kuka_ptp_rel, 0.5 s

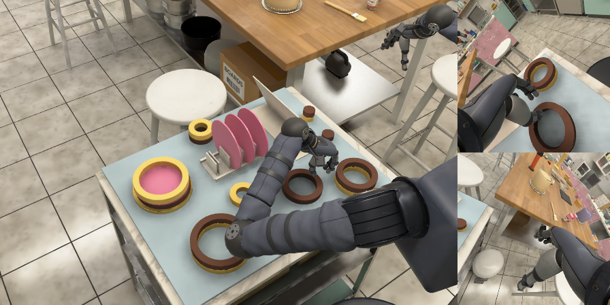R joints 85 43 -70 87 -120 79 -138, 660 -230 262, 0 0 -100, 100 0 0, 96, tips 15 -12 123, 21 106 124, 4 106 125, -13 107 122, -28 104 102. L joints 33 41 -36 118 76 -82 -31, 420 119 96, 0 0 -100, -11 99 0, 29, tips 15 -25 124, 24 -69 125, 7 -69 126, -10 -40 66, -22 -39 60. Torso joints 684. Base. Camera -323 652 1128, 64 -21 -74, -31 -95 0

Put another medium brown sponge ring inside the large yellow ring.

R: PTP_REL {A1 0.03, A2 -0.05, A3 -0.02, A4 0.04, A5 -0.03, A6 0.06, A7 0.07}
L: PTP_REL {A1 3.93, A2 -9.52, A3 -7.59, A4 -2.95, A5 -3.80, A6 -1.54, A7 0.11}
L: GRIP(28.5)
